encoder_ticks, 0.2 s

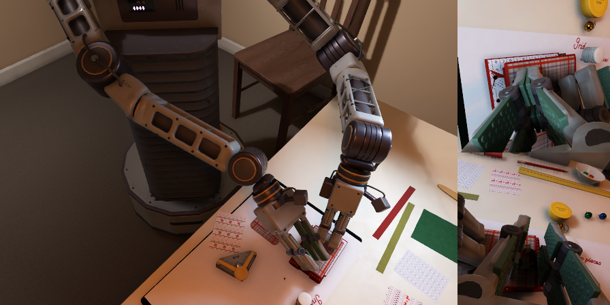R joints 66 -19 -84 37 -155 27 46, 733 326 61, 68 53 -50, 61 -79 0, 21. L joints 30 46 -23 88 59 -73 76, 686 375 47, 43 -24 -87, 77 -41 49, 0. Torso joints 257. Camera 1013 133 738, -65 4 -76, 7 100 0
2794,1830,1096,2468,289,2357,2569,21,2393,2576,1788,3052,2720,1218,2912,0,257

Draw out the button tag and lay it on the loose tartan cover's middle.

2795,1830,1097,2469,290,2358,2568,17,2393,2575,1786,3049,2720,1217,2911,0,256
